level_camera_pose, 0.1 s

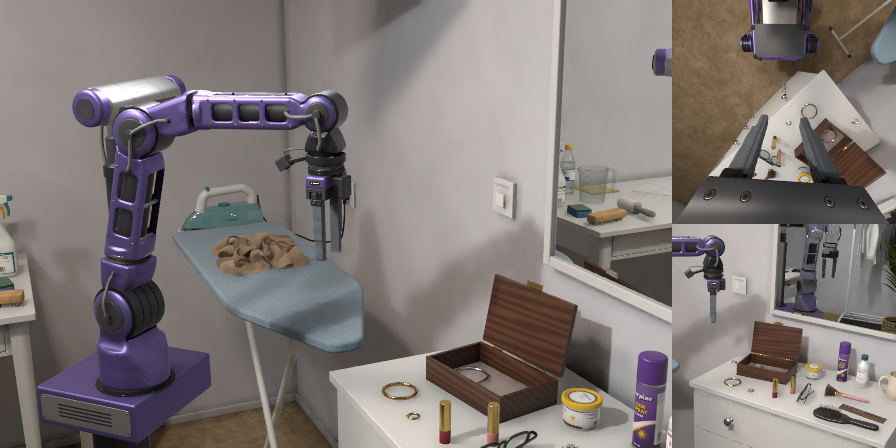R -23 435 1456, 0 100 0, 47 0 88, 46. Camera 745, -1 26 97, 100 2 0
R494609614500600500547500588046

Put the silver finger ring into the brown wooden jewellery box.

R503616622501600500551500586046
